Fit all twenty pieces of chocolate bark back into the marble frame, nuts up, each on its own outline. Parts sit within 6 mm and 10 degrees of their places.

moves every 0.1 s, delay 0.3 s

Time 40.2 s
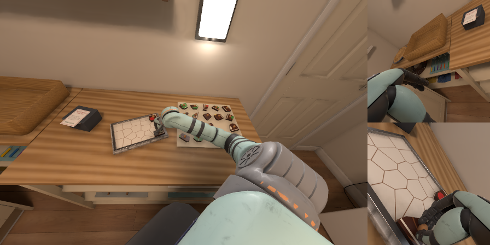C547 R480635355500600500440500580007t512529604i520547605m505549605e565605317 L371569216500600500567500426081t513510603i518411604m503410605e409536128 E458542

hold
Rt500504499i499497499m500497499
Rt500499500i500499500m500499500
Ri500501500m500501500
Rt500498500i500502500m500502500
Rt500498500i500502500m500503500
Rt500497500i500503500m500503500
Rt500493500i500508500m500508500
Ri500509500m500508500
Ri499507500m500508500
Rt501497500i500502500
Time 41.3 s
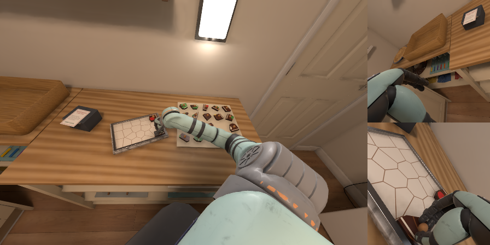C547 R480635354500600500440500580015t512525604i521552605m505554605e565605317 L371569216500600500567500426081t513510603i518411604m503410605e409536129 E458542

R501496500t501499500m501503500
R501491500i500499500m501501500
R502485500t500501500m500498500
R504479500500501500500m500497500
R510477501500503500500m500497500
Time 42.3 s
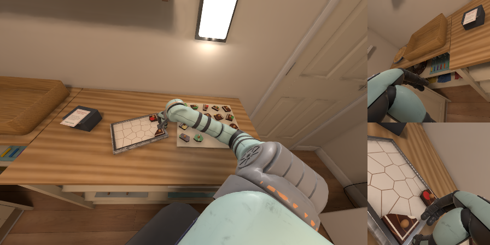C547 R489624356500600500446500584024t513521604i520558605m506558605e571601319 L371569216500600500567500426081t513510603i518411604m503410605e410536128 E458542

R551499508500514499500
R552499508500514500500e533492479
R553500508500513500500e531492476
R552500508500514499500e528491477
R552499508500514499500e525491477
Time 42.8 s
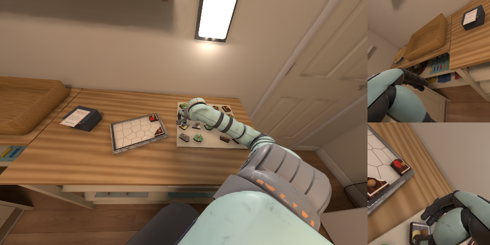C547 R515622360499600500469500595024t513521604i520558605m505558605e591595310 L371569216500600500567500425081t513510603i518411604m503410605e409536129 E458542

R553500508500514499500e523493476
R553500508500514499500e520494476
R552499508500514499500
R553499508500514499500
R553500507500514499500
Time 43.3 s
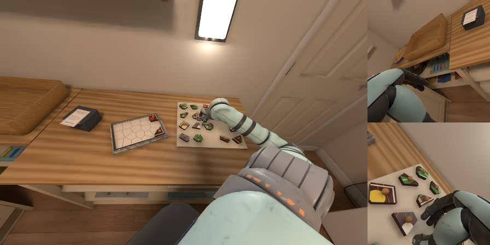C547 R544622365499600500494500600024t513521604i520558605m505558605e604591297 L371569216500600500567500426081t513510603i518411604m503410605e409536129 E458542

R553500507501514499500
R552501508501514500500
R551503507500514500500
R548506507500513499500
R541509506500511499500
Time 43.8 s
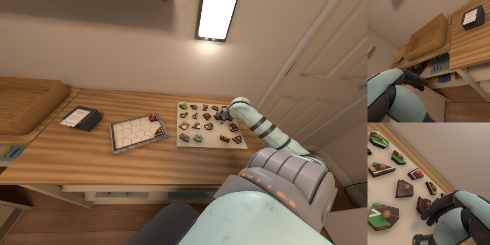C547 R572623369499600500520500598024t513521604i520558605m505558605e611589286 L371569216500600500567500426081t513510603i518411604m503410605e409536129 E458542

R532512504500508499500
R521512502500506499500
R512511501
R505507500501501500500
R502502500
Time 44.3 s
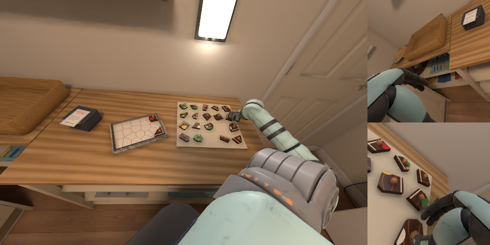C547 R591628372500600499537501593024t513521604i520557605m505558605e611589282 L371569216500600500567500426081t513510603i518411604m503410605e409536129 E458542

hold
hold
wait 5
R499504499
R498509499
R499511499
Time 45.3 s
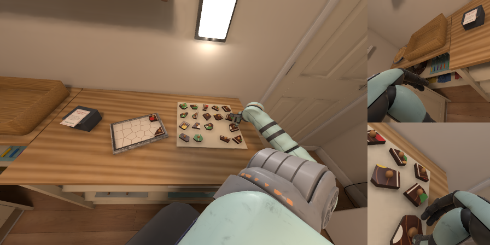C547 R593630372500600500538500593024t513521604i520557605m505558605e611590281 L371569216500600500567500426081t513510603i518411604m503410605e409536129 E458542

R500510499
R500507500
R500504500
hold
hold
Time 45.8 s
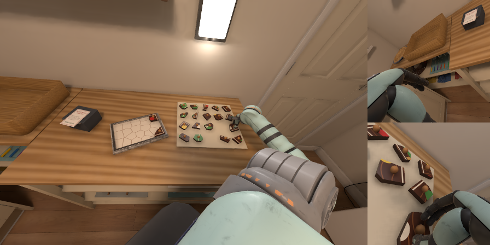C547 R592636372500600500538500593024t513521604i520558605m505558605e609593280 L371569216500600500567500426081t513510603i518411604m503410605e409536129 E458542

Rt500504500i500495500m500495500
hold
Rt500504500i500495500m500495500
Rt500504500i500495500m500495500
Rt500504500i500495500m500495500
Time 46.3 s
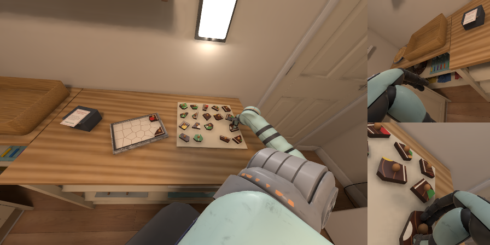C547 R592636372500600500538500593019t513523604i520554605m505555605e609593281 L371569216500600500567500426081t513510603i518411604m503410605e409536129 E458542

R501500500t500504500i500495500m500495500
Rt500505500m500500499
Rt500503500i500499500m500499500
Rt500504499i499498499m500497499
Rt500508497i499496498m499494498
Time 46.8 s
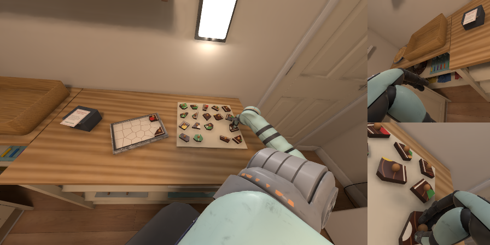C547 R592636372500600500538500593010t513527605i520548606m506550605e609593281 L371569216500600500567500426081t513510603i518411604m503410605e409536129 E458542

Rt501510496i499494498m499493497
hold
R500497499t501510497
R500491499
R500483500
R498477500500499500500
R492475502500497500500
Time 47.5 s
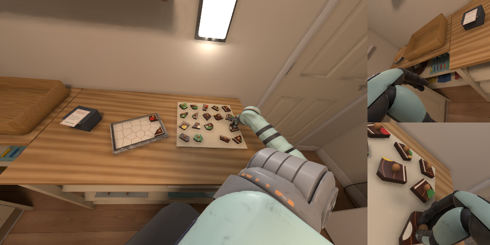C547 R592635372500600500538500593007t513528604i520547605m505549605e610593280 L371569216500600500567500426081t513510603i518411604m503410605e409536129 E458542

R483476505500493500500
R473481508500489500500
R465488510500486500500
R460494510500484500500
R457497510500483500500
